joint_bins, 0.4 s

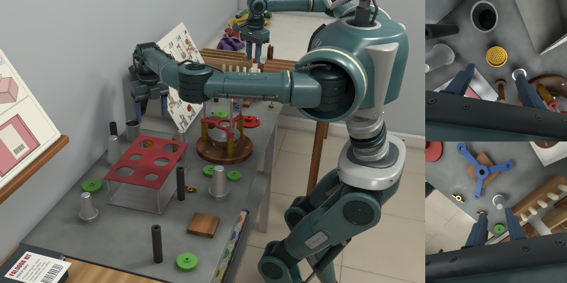R joints 93 64 -92 100 91 -90 -34, 460 -337 162, 0 0 -100, 94 -35 0, 32. L joints 89 24 -94 61 92 -86 2, 592 176 123, 0 0 -100, -57 -82 0, 74. Torso joints 385. Base. Camera -162 1244 828, 38 -76 -53, -89 -45 1

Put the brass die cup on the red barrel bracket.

128 128 128 128 128 128 128 75 106 123 126 118 117 147 124 172 129 128 128 128
